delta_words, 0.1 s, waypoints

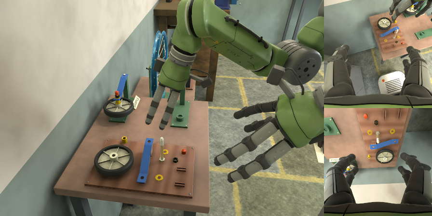R -7 368 540, -32 95 5, -19 -1 -98, 103, tips 18 -60 147, 18 60 147, -18 60 147, -18 -60 147. L 137 306 338, -65 70 28, 44 5 90, 126, tips 18 74 147, 18 -74 147, -18 -74 147, -18 74 147. Base. Camera 1333, -1 56 83, 100 1 0

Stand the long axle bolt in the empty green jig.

R left 1 ccw 1 close 25t500510500i500482500m500482500r500518500 L right 1 B500500500
